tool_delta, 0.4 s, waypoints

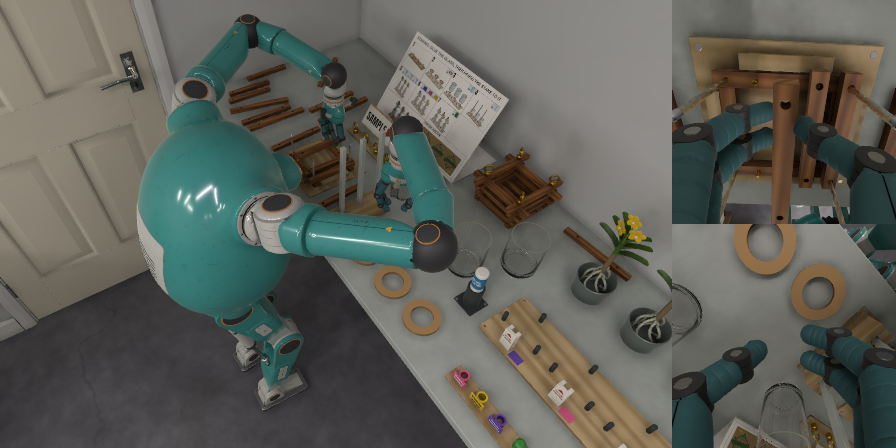R 159 973 851, 0 100 -1, -97 0 22, 25, tips 0 -22 146, 12 21 147, -12 20 146. L 1 1088 1222, -1 100 0, 53 0 -85, 12, tips 0 15 145, 12 -14 146, -12 -14 146. Base. Camera 1178, 1 78 63, 100 -1 0

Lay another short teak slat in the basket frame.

R500500500500500500499t500501500i500500500m500500500 L500500535500500500488t500477489i500521490m500521490
